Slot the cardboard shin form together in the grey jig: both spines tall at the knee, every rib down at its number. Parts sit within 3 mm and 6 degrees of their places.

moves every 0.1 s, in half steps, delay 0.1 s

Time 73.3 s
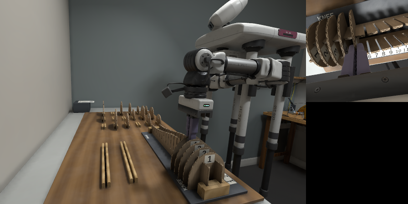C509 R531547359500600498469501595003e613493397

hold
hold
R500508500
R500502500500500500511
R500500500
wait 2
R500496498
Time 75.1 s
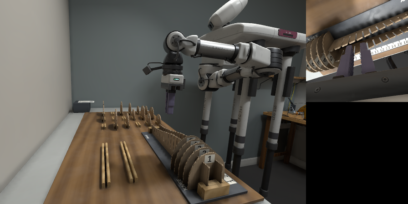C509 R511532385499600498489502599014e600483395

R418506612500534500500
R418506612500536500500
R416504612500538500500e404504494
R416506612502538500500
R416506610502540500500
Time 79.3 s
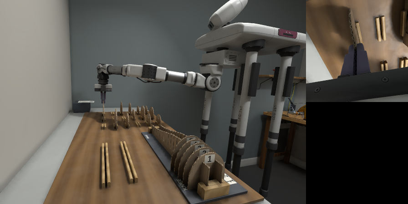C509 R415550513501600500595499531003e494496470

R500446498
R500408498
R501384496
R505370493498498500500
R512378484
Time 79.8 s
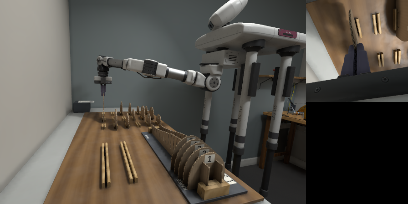C509 R415531512500600500595500532003e496485474

R525406468500494500500
R542442445500490500500
R560476418500482500500
R576496399502478500500
R584506390502472498500
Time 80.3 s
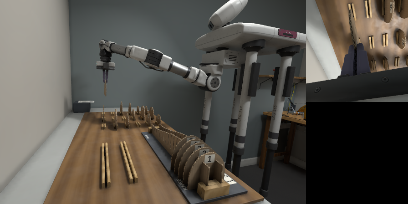C509 R425513500499600499592501540003e503476453

R588506387502468498500
R588506389502466498500
R588506387500464498500
R586506388500462498500e590502397
R586506388500460498500
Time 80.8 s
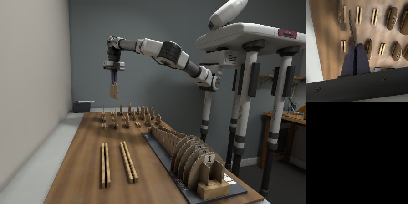C509 R446515472500600499577501564003e523474422

R586508388502458498500
R586506388502456500500
R586506390500456500500
R586506388500456498500
R584506388500456498500
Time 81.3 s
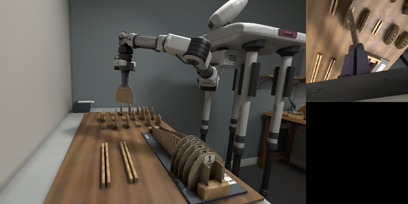C509 R468516444499600500549501587003e550475403

R584506388500456500500
R584506390500458500500
R586506390500460498500
R584504390500460498500
R584504390500460500500
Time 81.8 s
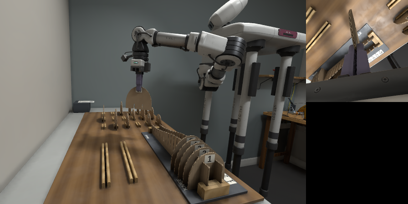C509 R489518416500600500515500599003e578476396

R584504390500462500500
R586506388500464500500
R584506388500468498500
R584506388500470498500
R583506392500474498500
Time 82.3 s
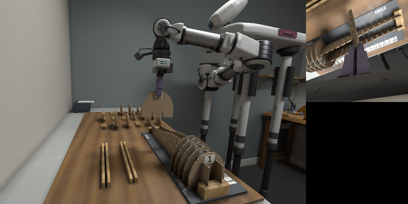C509 R510519389500600500484500599003e600479396

R579508397498478500500
R568512413498484500500
R554516429498490500500
R535518452
R522518470
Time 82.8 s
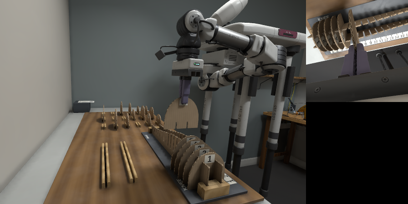C509 R527522367500600500469500595003e610482398

R508512489500500500500
hold
hold
hold
R500510500
R500518500502500498500
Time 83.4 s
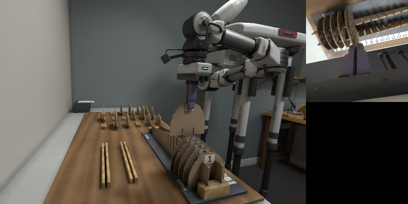C509 R529524364500600500469500595003e611483398

R500524500
R500526500
R500530502
R500534502
R500544500
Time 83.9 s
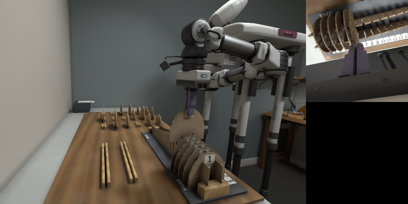C509 R529530364501600500469500595003e611486397

R500556500
R500562500
R500562500
R500558500
R500550500
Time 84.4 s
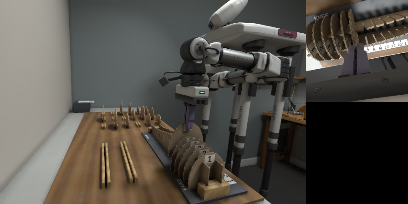C509 R529542364501600500469500595003e612492396

R500540500
R500528502
R500518502
hold
hold
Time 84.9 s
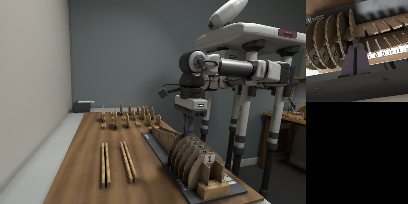C509 R529548364501600500469500595003e612494396

R500504500e502512500
R500500500502500502511e502510500
hold
hold
R500500502500500500500
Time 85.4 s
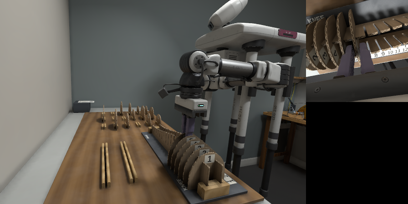C509 R529548364501600501469499595014e612495396

R500494500
R500474500
R500446500
R497414505500502500500
R490400512500504500500
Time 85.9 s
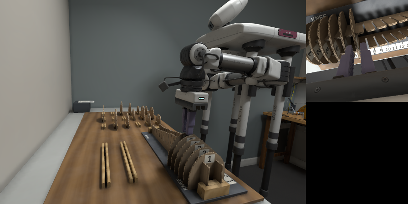C509 R529539364501600501469500595014e612491397

R474416528500510500500
R457450547500516500500
R434484573500530500500
R419504591500542500500
R409514603500552500500
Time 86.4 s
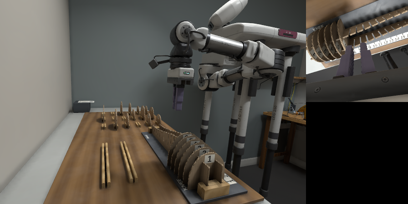C509 R516527378501600500488500599014e603484396

R407518605500556500500
R407518605500562500500
R407516605500566502500
R407516605502568502500
R409516603502570500500
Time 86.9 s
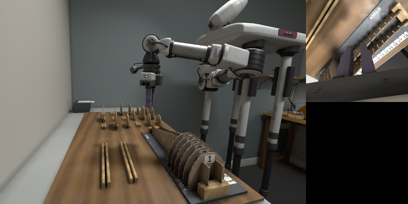C509 R493531404500600500541500591014e581486393

R409516603500568500500
R407516603500566502500
R407516605500564502500
R407516603500560502500
R409518603500552502500
